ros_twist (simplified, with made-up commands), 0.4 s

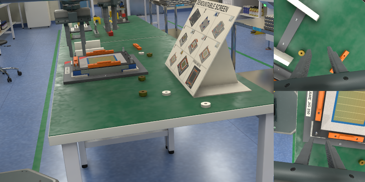R 445 -73 108, 0 0 -100, 100 -1 0, 37. L 632 422 113, -1 0 -100, 74 68 -1, 48. Base. Camera 449 -1375 385, 15 93 -33, 98 -19 -7

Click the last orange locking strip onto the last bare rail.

right_twist: {linear: {x: 0.026, y: -0.272, z: 0.017}, angular: {x: 0.00, y: 0.00, z: 0.00}}
right_gripper: {position: 0.037}
left_twist: {linear: {x: 0.225, y: -0.044, z: -0.057}, angular: {x: 0.00, y: 0.01, z: -1.25}}
left_gripper: {position: 0.048}
cmd_vel: {linear: {x: 0.000, y: 0.000}, angular: {z: 0.000}}
